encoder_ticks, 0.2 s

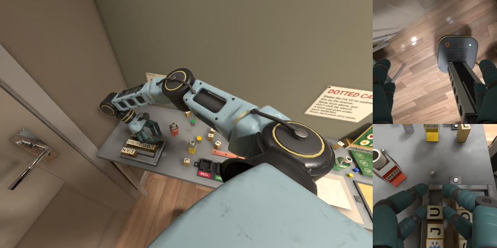R joints 85 15 -117 51 107 -105 -87, 465 -220 61, -56 -33 -76, -50 86 0, 17, tips 19 -17 131, 19 17 131, -19 17 131, -19 -17 131. L joints 149 81 -118 141 119 -103 151, 282 259 297, 0 0 -100, 0 -100 0, 112, tips 19 66 131, 19 -66 131, -19 -66 131, -19 66 131. Torso joints 699. Base. Head -46 50. Camera 107 -54 595, 45 -46 -77, -71 -70 0
3013,2216,719,2625,3266,849,1063,17,19,-17,131,19,17,131,-19,17,131,-19,-17,131,3749,2974,704,3654,3407,880,3767,112,19,66,131,19,-66,131,-19,-66,131,-19,66,131,699,0,0,2048,1530,2617

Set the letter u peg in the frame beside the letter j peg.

3002,2194,720,2584,3263,847,1046,17,19,-17,130,19,17,131,-19,4,126,-19,-3,126,3749,2974,704,3655,3407,880,3767,112,19,66,131,19,-66,131,-19,-66,131,-19,66,131,699,0,0,2048,1531,2617
